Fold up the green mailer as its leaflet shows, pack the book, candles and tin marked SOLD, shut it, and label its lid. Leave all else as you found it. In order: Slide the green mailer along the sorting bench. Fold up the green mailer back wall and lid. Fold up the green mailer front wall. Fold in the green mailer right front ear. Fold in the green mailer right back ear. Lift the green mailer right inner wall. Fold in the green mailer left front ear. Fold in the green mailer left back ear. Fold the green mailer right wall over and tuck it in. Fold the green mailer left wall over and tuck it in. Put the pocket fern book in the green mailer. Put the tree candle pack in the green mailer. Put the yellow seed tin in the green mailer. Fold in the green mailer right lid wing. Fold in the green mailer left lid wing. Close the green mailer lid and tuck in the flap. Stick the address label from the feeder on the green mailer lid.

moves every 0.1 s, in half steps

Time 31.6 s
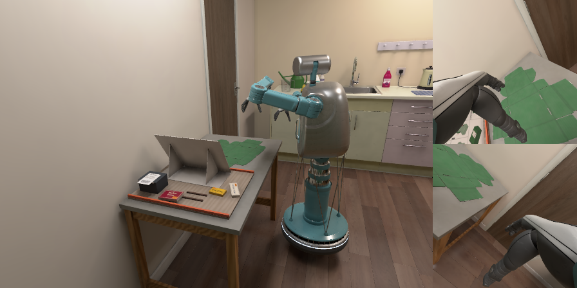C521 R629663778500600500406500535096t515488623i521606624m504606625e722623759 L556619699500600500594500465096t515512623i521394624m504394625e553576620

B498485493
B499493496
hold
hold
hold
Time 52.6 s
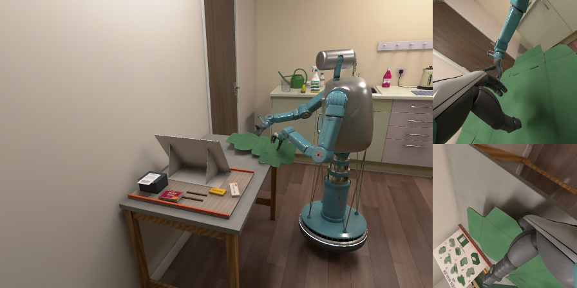C521 R562674739444478421465594498096t515488623i521606624m504607625e666643758 L595683688479594528516532406066t515494624i521413625m504413625e638661590

L481508519475528504500
L482508521475528504500
L484508520475528504500e445480545
L484508517475528504500
L486510517480524504500
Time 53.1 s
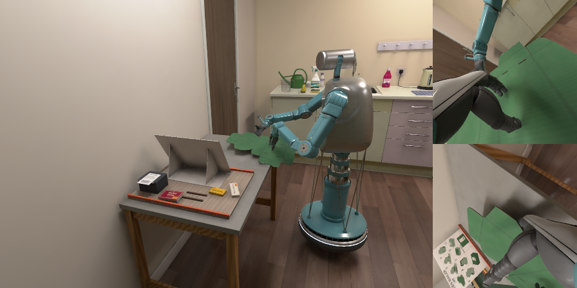C521 R562674739444478421465594498096t515488623i521606624m504607625e666643758 L590686693481598510489509401066t515494624i521413625m504413625e622656600

L489516513484518504500
L495520507489510501500
L497522504
L498528501500500500500
R500496500499500503500 L499530498
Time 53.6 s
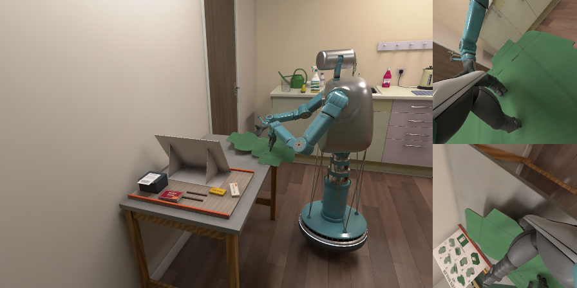C521 R562674739444478421465594498096t515488623i521606624m504607625e666643758 L588691695480598505481501402066t515494624i521414625m504413625e618654605

R500476504495498512500 L501524497
R499452507493496522500
R500446509494496531500 Li501498500
R503450510494496535500 Lt501499500
R505454509494496535500 Li501497500
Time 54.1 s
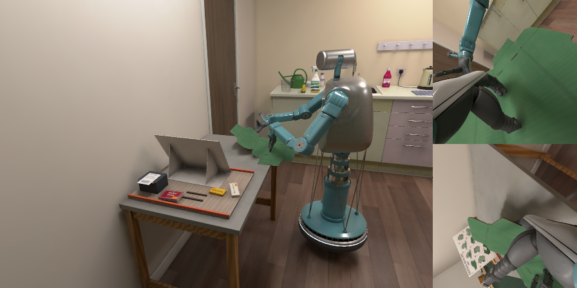C521 R563665740451464421449586493096t515488623i521607624m504608625e667644757 L588691695479598506481502402066t515495624i520414625m504413625e618654605

R508452507498494535500i500498501m500498501 Lt501498500i502497501
R519454501504486529500
R528456494511478521500m501497501e504488520 Li502496501
R534458491517474518500m501496500e511486528
R539460488518474517500e512488527
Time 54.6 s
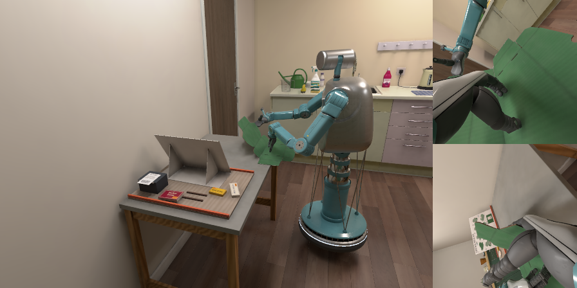C521 R570651740475458413429569487096t515488623i521605624m504609625e667642759 L588691695480598506481502402066t515494624i521414626m504413625e618654604

R546468484517474516500i500501500m501495501 Lt501498501
R554476482517472518500 Li501495500
R558484480517472518500
R558490480517474518500m499496500
R560498477516474521500m498497500
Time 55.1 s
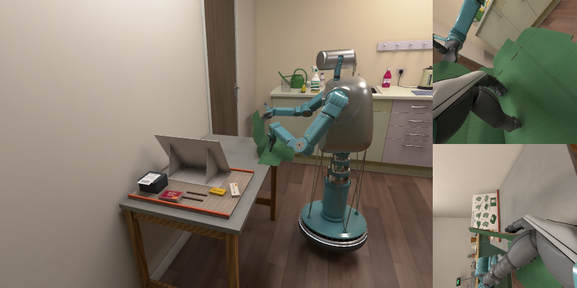C521 R586645735503471404422559480096t515488623i521604625m506605626e673642764 L588691695479598506481502402065t515494625i521414626m504413625e618654604

R558504478512478523500 Li500499500m500501500
R536506487508488514500m498499500 Lt500494500i500503500m500502500
R506504499501496502500m498500500
R470498512493508488500
R445496520489518479500m498500500
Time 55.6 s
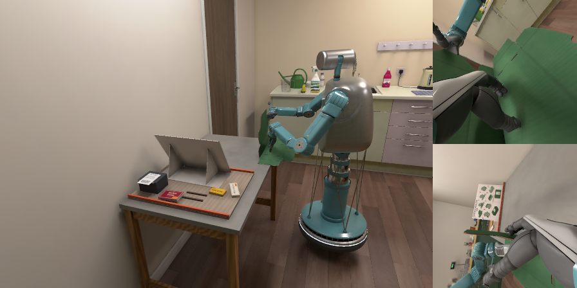C521 R593646732514477404419553475096t515488623i521604625m504604625e676643765 L588691695479598506481502402064t514493625i520415626m504414625e618654605

R436502525485522476500m499500500 Lt501496500i501501500
R437510522483526477500 Lt501497500m500499500
R439518521482528480500m500500501 Lt501498500i501500500
R443522521482528483500 Lt501499500
R449530519482528483500m501500500 Lt501500500i501499500
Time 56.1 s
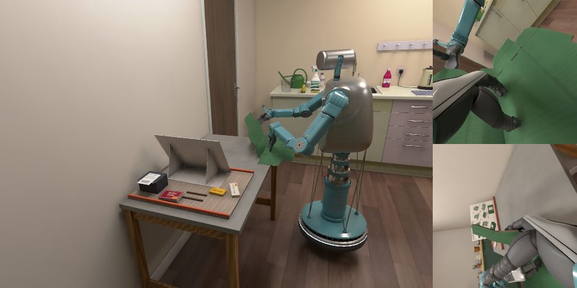C521 R575648739485462409427566484096t515488623i521604625m503607626e668642761 L588691695479598506481501402063t514492625i520415625m504414625e618654605

R456540515480528484500 L500514496
R459542513481526485500 L499490494m500499500
R464538513482524487500 L497466490497498499500t501501500
R477522508489516492500 L489458476502488495500t500502500i500499500
R490512503495508496500 L484474457503478489500t500502500
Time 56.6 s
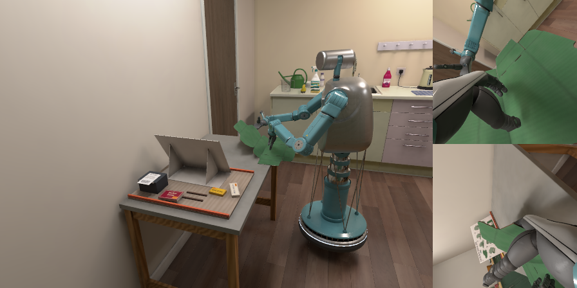C521 R564657742461452421432573488096t515488623i521604625m504606625e665644755 L587686692481598504484501401064t515492625i521414625m504413625e617653603

L478490442503472485500
L473498437503468485500
L472502436505468484500
L474502435505468484500
L473502433503468485500
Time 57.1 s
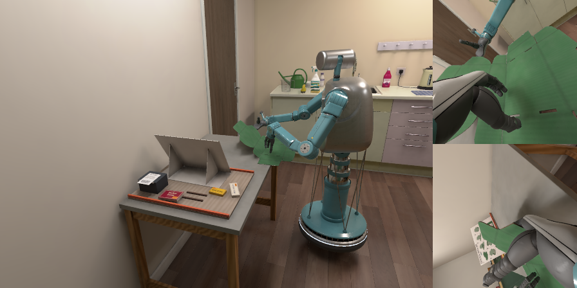C521 R564657742460452422433573489096t515488623i521604625m504606625e665644755 L581685675494600505513506401066t515494625i521413625m504413625e621654590

L473502433502468483500
L473502433504468482500
L474502435505468484500e522498461
L473502433503468485500e522498465
L474502435503468485500
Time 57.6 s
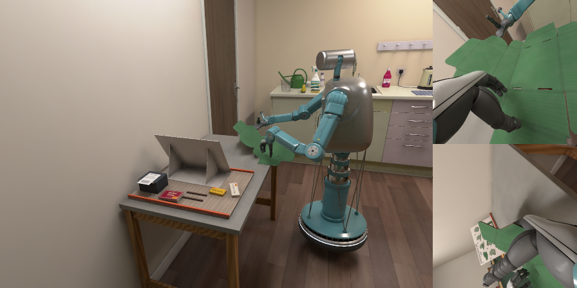C521 R564657742460452422433573489096t515488623i521604625m504606625e665644755 L575685657508599509542505410066t515494625i521413625m504413625e626653578

L475502436503470485500
L478502442502474487500
L485502463501482490500
L493502483
L497502495499498498500
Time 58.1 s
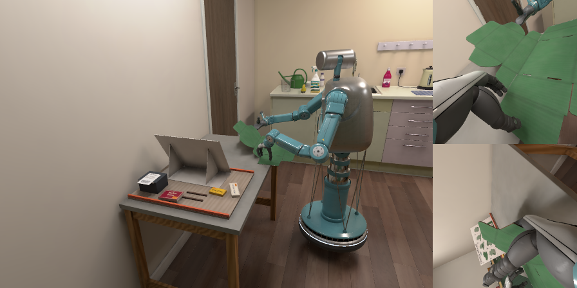C521 R564657742460452422433573489096t515488623i521604625m504606625e665644755 L571685646516598514559502420066t515494625i521413625m504413625e629651572

L499500498
hold
hold
L500508500
L500516500
L500520500
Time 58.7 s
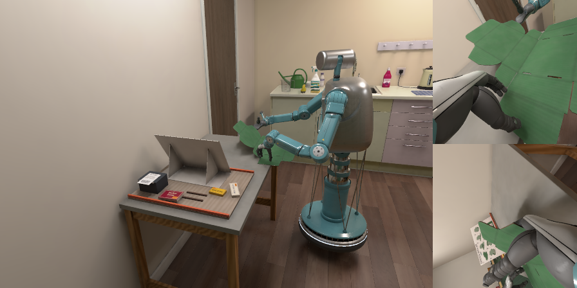C521 R564657742460452422433573489096t515488623i521604625m504606625e665644755 L570687645516598513560501420066t515494625i521413625m504413625e629651572

L499518498
L499520498
R504498498501498502500 L500522500
R519482492508488507500 L500524500
R536464487517478511500 L502526499500502500500
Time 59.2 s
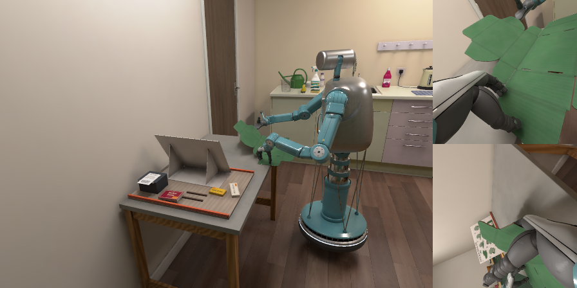C521 R564657742462452421432573489096t515488623i521604625m504606625e666644756 L570691645515598514560502420065t515494625i521413625m504414624e630652573

R544456485521474514500 L503526496m499498501
R545458483522472515500e520488533 Lm499497501
R549470481519470519500e517490527 Lm499496502
R553482481518470520500 Lt499499500
R557490479516472521500 Lt499498500m499495502
